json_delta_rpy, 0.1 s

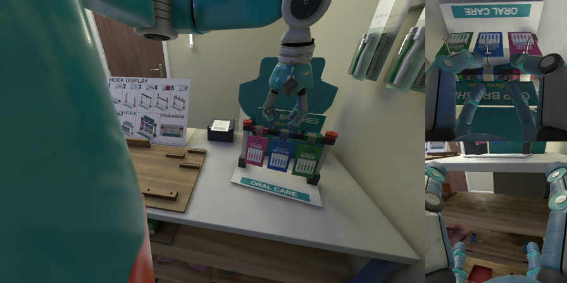R 301 -62 815, 48 88 5, 62 -30 -73, 126, tips 0 -73 123, 72 0 123, 0 72 123, -72 0 123. L 464 288 1083, 15 7 -99, -97 20 -14, 44, tips 0 29 123, 28 0 123, 0 -28 123, -28 0 123. Base. Head 57 30. Camera 125 76 1226, 47 73 -50, 84 -54 0

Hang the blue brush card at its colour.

{"left": {"position": {"x": -5.9, "y": -4.5, "z": 23.2}, "grip": 0.40}}
